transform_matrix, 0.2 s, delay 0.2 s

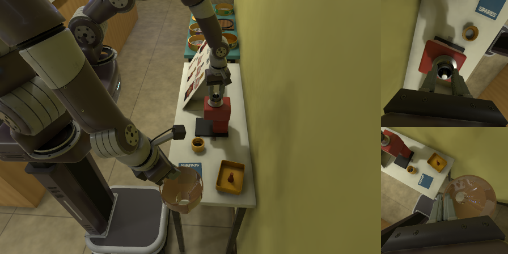R 359 -237 351, 36 27 -90, 58 -81 -1, 6. L 491 239 208, -1 0 -100, -99 -17 1, 35. Base. Camera 428 -558 862, -4 68 -73, 100 4 -3
right matrix: 0.731 0.582 0.356 0.359 0.518 -0.813 0.266 -0.237 0.444 -0.010 -0.896 0.351; gripper: 0.006
left matrix: 0.170 -0.985 -0.008 0.491 -0.985 -0.170 0.001 0.239 -0.002 0.008 -1.000 0.208; gripper: 0.035
base: 0.000 0.000 0.000

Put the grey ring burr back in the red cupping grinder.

right matrix: 0.731 0.582 0.356 0.358 0.518 -0.813 0.265 -0.238 0.444 -0.009 -0.896 0.351; gripper: 0.000
left matrix: 0.171 -0.985 -0.008 0.491 -0.985 -0.171 0.002 0.238 -0.003 0.008 -1.000 0.207; gripper: 0.054
